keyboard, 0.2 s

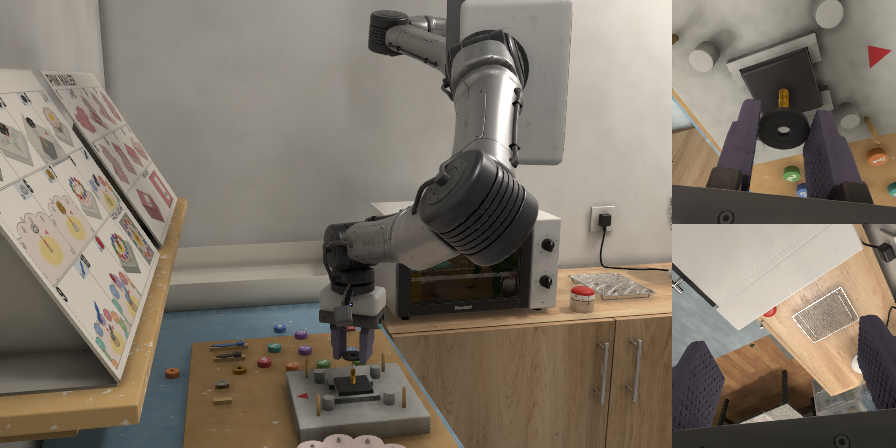R 451 54 1896, 0 100 0, 27 0 96, 94. L 23 427 1009, 0 100 0, -94 0 34, 33. Base. Camera 542, 0 21 98, 100 1 0

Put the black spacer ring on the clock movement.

L> f19 x10
